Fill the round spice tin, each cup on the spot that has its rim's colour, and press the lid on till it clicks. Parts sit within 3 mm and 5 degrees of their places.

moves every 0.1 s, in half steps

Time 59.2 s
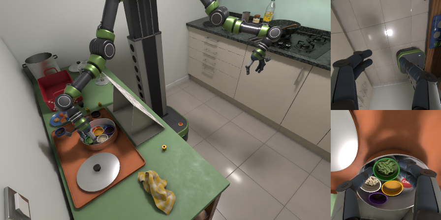C542 R390676397500600500417500556053t500465645i512534647m488535647e412588479 L637653507500600500405500468060t500539645i512462647m488462647e583581560

Rt500497500i500503500m500503500
Ri500503500m500503500
hold
Rt500499500m500501500
Rt500499500
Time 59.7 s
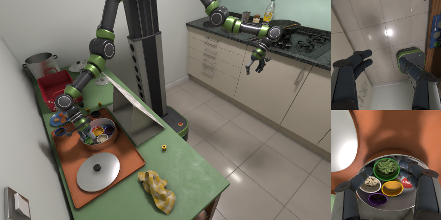C542 R390676397500600500417500556059t500462645i512538647m488538647e412588479 L637653507500600500405500468060t500539645i512462647m488462647e583581560

R500490503
R499478504t500499500
R496458513500496500500
R491436527500490500500
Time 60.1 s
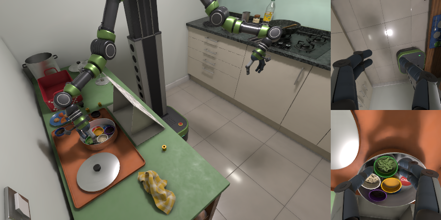C542 R390672398500600500417500555059t500462645i512538647m488538647e412589480 L637653506500600500405500468060t500539645i512462647m488462647e583581560

R485424549500480500500t500495500i500504500m500504500
R477428569500474500500
R476444573501472501500
R479462560501478501500
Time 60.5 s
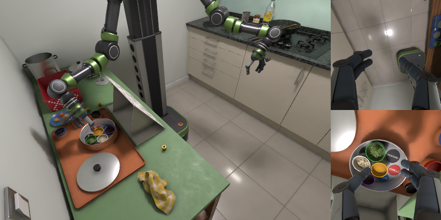C542 R386661408500600499410500543067t500457645i512541647m488541647e414595489 L637653507500600500405500468060t500539645i512462647m488462647e583581560

R487478540501484501500
hold
hold
hold
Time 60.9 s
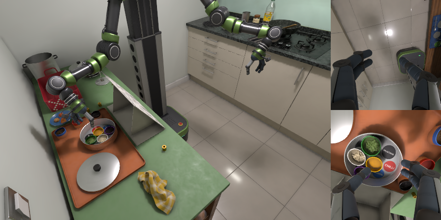C542 R385659411499600500408499538068t500457645i512541647m488542647e414596492 L637653507500600500405500468060t500539645i512462647m488462647e583580560

hold
hold
B499500500
B491501500
B476502500
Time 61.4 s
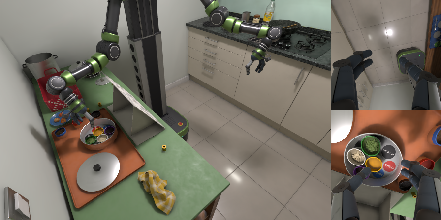C542 R385660412499600500408499538068t500457645i512541647m488542647e414596493 L636653507500600500405500468060t500539645i512462647m488462647e582581561

B460503500
B449504499
B446505499
R496494507499500499500 B450505499
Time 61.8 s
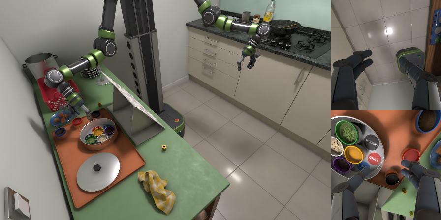C542 R374659429499600500408499538068t500457645i512541647m488542647e403597510 L625652524500600499405500468060t500539645i512462647m488462647e571582578

B461503500
L508508488 B477502500
R509506487
hold
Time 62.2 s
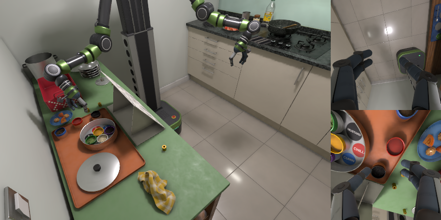C542 R367659440500600499408500538068t500457645i512541647m488542647e397596519 L619652535500600499405500468060t500539645i512462647m488462647e566580586

hold
hold
R495494512
hold
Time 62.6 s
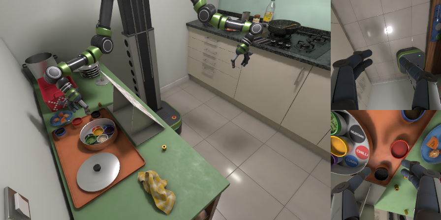C542 R369660437499600500408499538068t500457645i512541647m488542647e398596518 L621654531499600500405499468060t500539645i512462647m488462647e566581586

hold
hold
hold
hold
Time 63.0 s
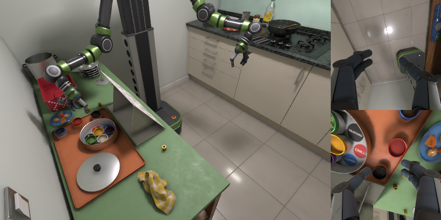C542 R368659438500600500408500538068t500457645i512541647m488542647e397596518 L620653533500600500405500468060t500539645i512462647m488462647e566580586

hold
hold
R509506514500502500500 L497496506
R523518525500504500500
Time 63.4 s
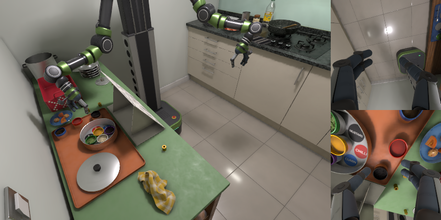C542 R368660438500600500408500539068t500457645i512541647m488542647e398597519 L620653533500600500405500468060t500539645i512462647m488462647e566581586

R547536544500508500500
R563548556499510499500
R561548557499510499500
R548538545
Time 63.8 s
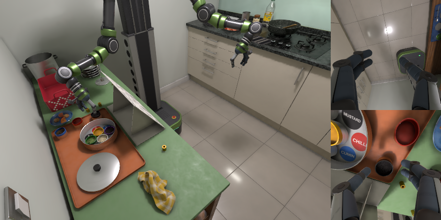C542 R377667446500600500410500543068t500457645i512541647m488542647e405602528 L620653533500600500405500468060t500539645i512462647m488462647e566580586

R526524527500504500500
R510514512
hold
hold
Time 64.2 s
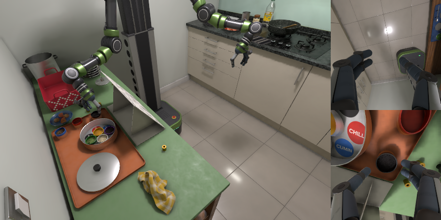C542 R381670449500600500411500545068t500457645i512541647m488542647e407604532 L620653533500600500405499468060t500539645i512462647m488462647e566580586

hold
hold
hold
R497512503
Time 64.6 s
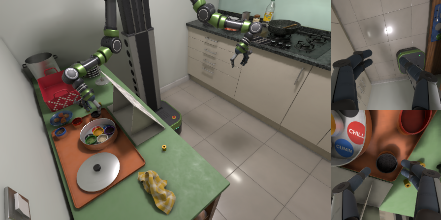C542 R381670449500600500411500545068t500457645i512541647m488542647e407604532 L620653533500600500405500468060t500539645i512462647m488462647e566580586

R494524503500498500500
R494534503
R497534503t500504500i500496500m500496500
R499528501t500512500i500488500m500488500
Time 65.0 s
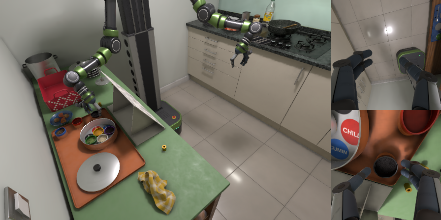C542 R380676449500600500410500544064t500459645i512540647m488540647e407603531 L620653533500600500405500468060t500539645i512462647m488462647e566580586

R500518503t500504500i500497500m500497500
Rt500502500i500498500m500498500
Rt500501500i500499500m500499500
Rt500507499i500493499m500494499
R499496501t500513498i500489498m500489498
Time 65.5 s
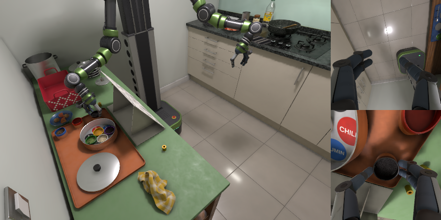C542 R380678449500600500410500544053t500464645i512535647m488534647e406603530 L620653533500600500405500468060t500539645i512462647m488462647e566580586

R499480501t500516497i500487498m500487498
R499462499500502500500i500488498
R501436487500512500500t500516497i500487498m500488498
R500422473500524500500
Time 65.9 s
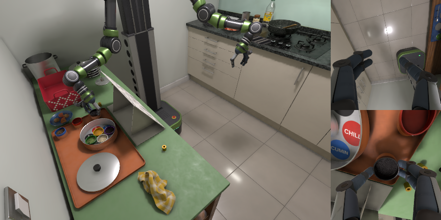C542 R380673449500600500411500546050t500466645i512533647m488533647e407603531 L620653533500600500405500468060t500539645i512462647m488462647e566580586

R503428459500536500500
R501446449500544500500
R501468446499548499500
R501480443499548499500
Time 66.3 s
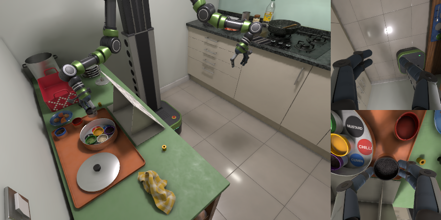C542 R380663441500600500424500565050t500466645i512533647m488533647e407602529 L620653533500600500405500468060t500539645i512462647m488462647e566580586

R502488445499548499500
R502492445500548500500
R502494445499548501500
R500496445499548501500
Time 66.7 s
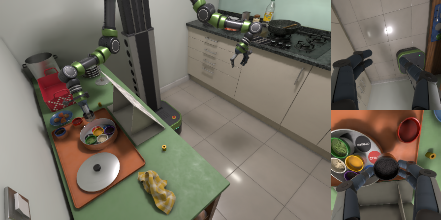C542 R381661431500600500446500584050t500466645i512533647m488533647e407601524 L620653533500600500405500468060t500539645i512462647m488462647e566580586

R501498443499546501500
R501496443499546501500
R502498445500548500500
R502496445499548501500
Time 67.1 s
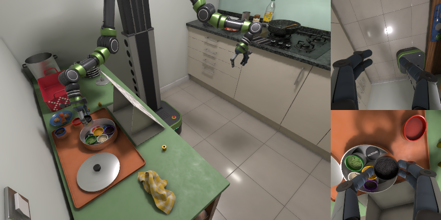C542 R381661421500600501471499596050t500466645i512533647m488533647e407598518 L620653533500600500405500468060t500539645i512462647m488462647e566580586

R501496446497548500500
R501496449499544501500
R501496458497536500500
R503496470500526500500
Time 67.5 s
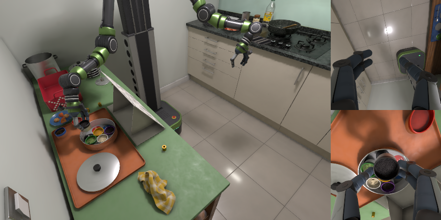C542 R381661411500600500497500600050t500466645i512533647m488533647e407595511 L620653533500600500405500468060t500539645i512462647m488462647e566580586

R501500484
R501504496500506500500
R499506501
R500508503
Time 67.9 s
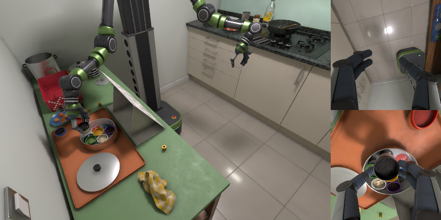C542 R381662409500600500504500600050t500466645i512533647m488533647e407593509 L620653533500600500405500468060t500539645i512462647m488462647e566581586

R500506503
R500504503
hold
hold
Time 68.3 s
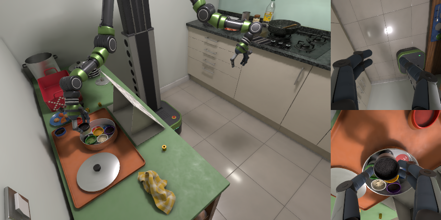C542 R381663409500600500504500600050t500466645i512533647m488533647e407593509 L620653533500600500405500468060t500539645i512462647m488462647e566581586

hold
R499502504500504500500
R497510506
R497526506499504501500
R499542504
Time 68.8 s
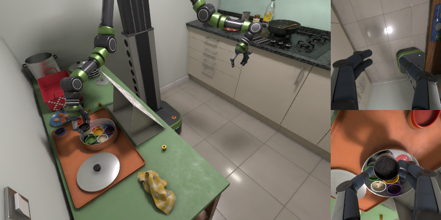C542 R381665409500600500506500600050t500466645i512533647m488533647e407593509 L620653533500600500405500468060t500539645i512462647m488462647e566581586

R499552501
R500552503
R500540503
R500528503t500511497i500490498m500491498
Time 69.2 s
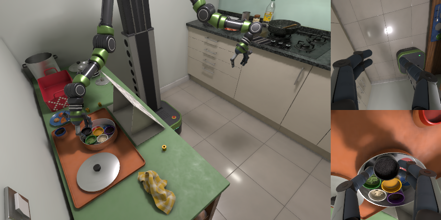C542 R381674410500600500506500600050t500466645i512533647m488533647e406592506 L620653533500600500405500468060t500539645i512462647m488462647e566580586

R499516501t500504500i500497500m500497500
R500508503t500499500i500501500m500501500
Rt500498500i500502500m500502500
Rt500497500i500503500m500503500
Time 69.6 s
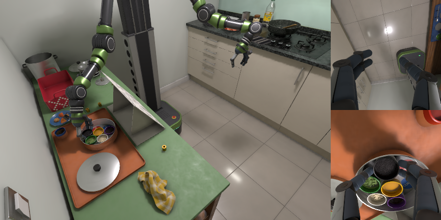C542 R381677409499600500506500600054t500464645i512535647m488535647e406591505 L620653533500600500405500468060t500539645i512462647m488462647e566581586

Rt500497500i500503500m500503500
hold
Rm500502500
hold
R500490503
R499476504
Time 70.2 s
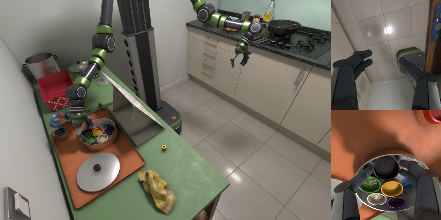C542 R381676409499600500506500600059t500461645i512538647m488538647e406591505 L620653533500600500405500468060t500539645i512462647m488462647e566580586

R485456505
R462438508501502499500
R431434512501504499500t500495500i500504500m500504500
R403446516500506497500
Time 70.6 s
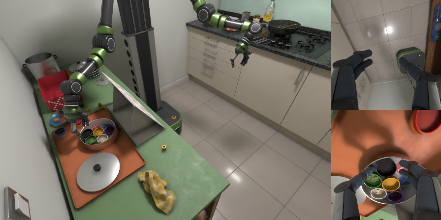C542 R376668410500600500507500600061t500461645i512538647m488538647e404592508 L620653533500600500405499468060t500539645i512462647m488462647e566581586

R385462518499506499500
R375472520500506500500t500499500
R375478520500506500500
R378478520500506500500
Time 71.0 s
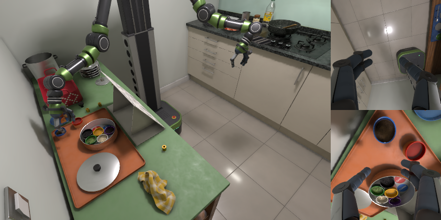C542 R355662413501600500510500599067t500457645i512541647m488541647e396589506 L620653533500600500405500468060t500539645i512462647m488462647e566580586

R396482518500506500500
R421484514
R452490510
R476492505
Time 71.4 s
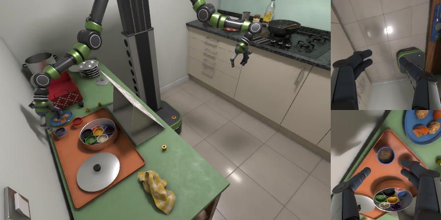C542 R340660415501600500513500599067t500457645i512541647m488541647e387584504 L620653533500600500405500468060t500539645i512462647m488462647e566580586

hold
R497496503
hold
hold
R500502503 L499504504
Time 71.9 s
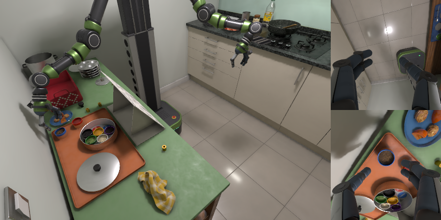C542 R339660415501600500513500599067t500457645i512541647m488541647e387583504 L620653533500600500405500468060t500539645i512462647m488462647e566580586

R502516504e501516499 L500518503e503514497
R502534504e500534497 L500536503e503532497
R503548503e500548497 L500548503e503546497
R501550501e500550497 L500550503e503548497
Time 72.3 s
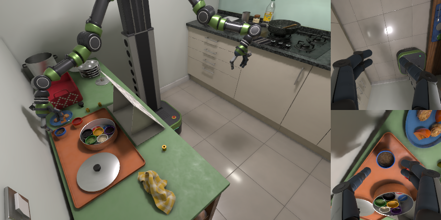C542 R339665416501600500513500599067t500457645i512541647m488541647e387588504 L620658533500600500405500468060t500539645i512462647m488462647e566585586

R500540500e501548499 L500542503e501546499
R500524503e501532499 L500526503e501530499
hold
hold
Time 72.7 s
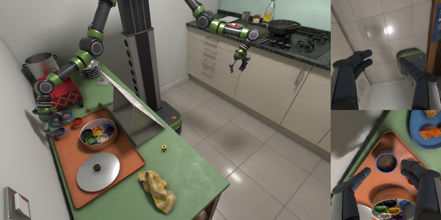C542 R339671415501600500513500599067t500457645i512541647m488541647e387594504 L620664533500600500405500468060t500539645i512462647m488462647e566591586

hold
hold
hold
R499510504
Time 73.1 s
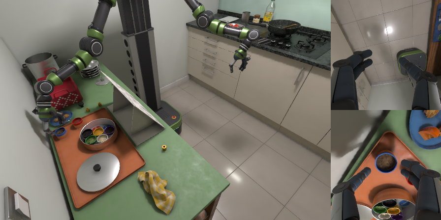C542 R339671415501600500513500599067t500457645i512541647m488541647e387594504 L620664533500600500405500468060t500539645i512462647m488462647e566591586

R497522506
R497532506501502501500
R499534504t500504500i500496500m500496500
R500526503t500512500i500489500m500489500
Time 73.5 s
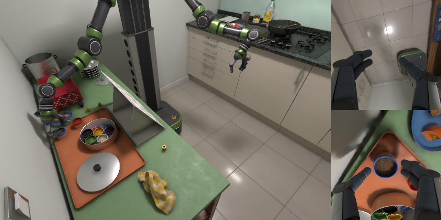C542 R339676416500600501514499599064t500459645i512540647m488540647e386592502 L620664533500600500405500468060t500539645i512462647m488462647e566591586

R500516503499500501500t500504500i500497500m500497500
Rt500502500i500498500m500498500
Rt500501500i500499500m500499500
Rt500508499i500493499m500493499
Rt500514497i500489498m500489498
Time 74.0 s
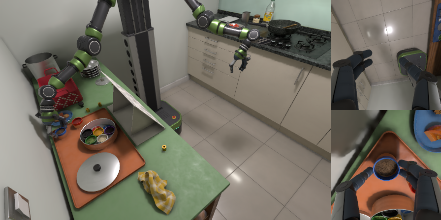C542 R339678416500600500514500599053t500464645i512535647m488535647e385591501 L620664533500600500405500468060t500539645i512462647m488462647e566591586

Rt500516496i500487497m500487497
Rm500488498
Rt500515497i500487498m500487498
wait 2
R500492503 L500494503
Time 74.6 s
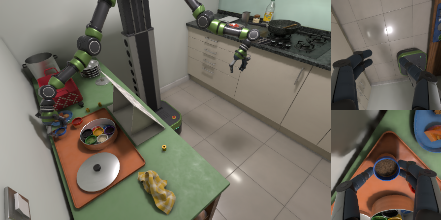C542 R339678416500600500514500599050t500466645i512534647m488534646e385591501 L620664533500600500405500468060t500539645i512462647m488462647e566591586

R500480503e500480497 L500482503e503480497
R500460503e500462497 L500462503e503462497
R500442503e500448500 L500446503e501448499
R500432503e503448503 L499436504e501444499
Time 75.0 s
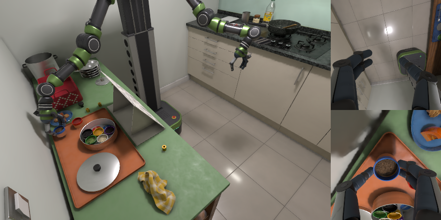C542 R339673416500600500514500599050t500466645i512534647m488534646e385587502 L620658533500600500405500468060t500539645i512462647m488462647e566587586

R502434504e501448501 L499438504e501444499
R502440504e500444497 L500442503e503442497
R502456504e495438490 L500458503e507440496
L500476503
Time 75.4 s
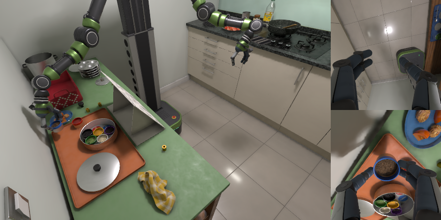C542 R339663416500600500514500599050t500466645i512533647m488534646e386578502 L620649533500600500405500468060t500539645i512462647m488462647e566577586

hold
hold
hold
hold
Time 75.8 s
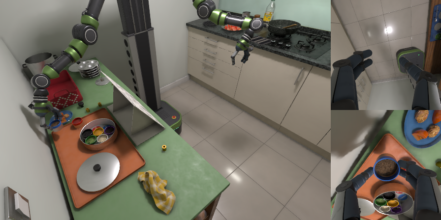C542 R339662416500600500514500599050t500466645i512533647m488534646e385575501 L620648533500600500405500468060t500539645i512462647m488462647e566575586

R509496505500494500500
R519496506500486500500
R539496509499474499500
R554496509499466499500
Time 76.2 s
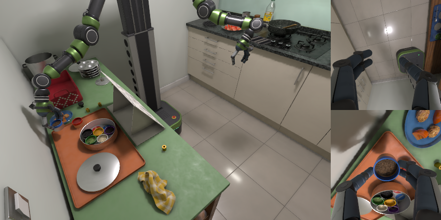C542 R341662416500600500507500600050t500466645i512533647m488534646e387577503 L620648533500600500405500468060t500539645i512462647m488462647e566575586

R564498513500458500500
R570496513500454500500
R571496515500452500500
R571498515500454497500
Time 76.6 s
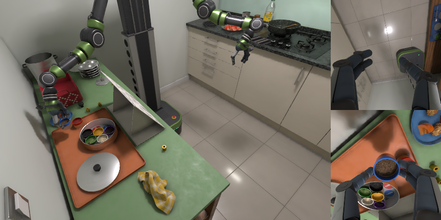C542 R353662418499600500481500598050t500466645i512533647m488534646e392583507 L620648533500600500405500468060t500539645i512462647m488462647e566575586

R568498515501454499500
R570498513500454500500
R570498513500452500500
R570498513499452499500
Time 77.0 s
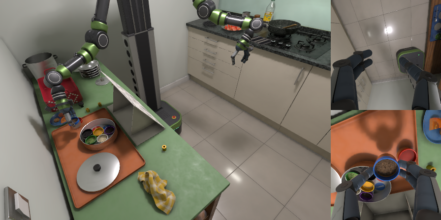C542 R365662420499600500455499589050t500466645i512533647m488534646e397586510 L620648533500600500405500468060t500539645i512462647m488462647e566575586

R570498513500452497500
R570498513500454497500
R570496513501454499500
R571498515500454500500
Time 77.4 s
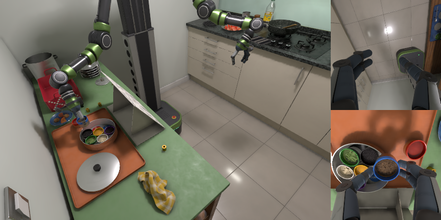C542 R375662421500600500434500575050t500466645i512534647m488534646e400588511 L620648533500600500405500468060t500539645i512462647m488462647e566575586

R570498516500454500500
R570498513500454500500
R570498513501452499500
R570498513501452499500
